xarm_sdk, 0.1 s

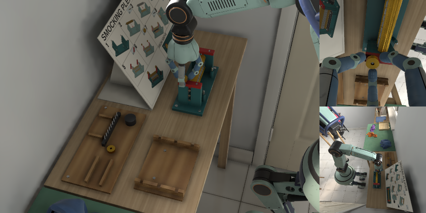R 445 -20 114, -1 0 -100, -94 35 1, 31, tips 0 -23 146, 20 11 146, -21 12 147. Base. Camera 171 927 1051, 24 -64 -73, -95 -31 -4
arm.set_servo_cartesian([444.6, -20.4, 113.8, 179.4, -0.1, -110.6])
arm.set_gripper_position(182)
arm.move_thumb(0.0, -23.0, 146.4)
arm.move_index(19.9, 11.3, 146.3)
arm.move_middle(-20.7, 11.7, 146.9)
base.move(0.0, 0.0, 0.0)

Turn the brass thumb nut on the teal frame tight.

arm.set_servo_cartesian([444.5, -20.6, 113.9, 179.4, -0.1, -110.9])
arm.set_gripper_position(144)
arm.move_thumb(0.0, -18.0, 146.4)
arm.move_index(15.9, 9.3, 146.3)
arm.move_middle(-15.8, 8.7, 145.9)
base.move(-0.2, 0.0, 0.0)
